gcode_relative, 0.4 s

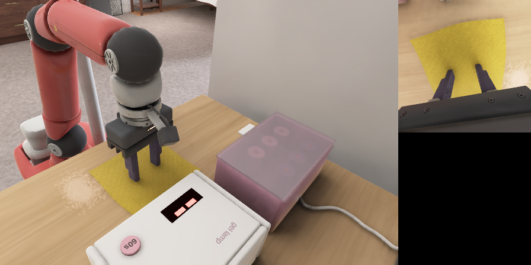R 486 0 776, 0 0 -100, 9 -100 0, 44. Camera 788 -204 1147, -51 60 -62, 73 68 7

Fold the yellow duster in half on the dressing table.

G91 G1 X0.5 Y-0.2 Z-1.6
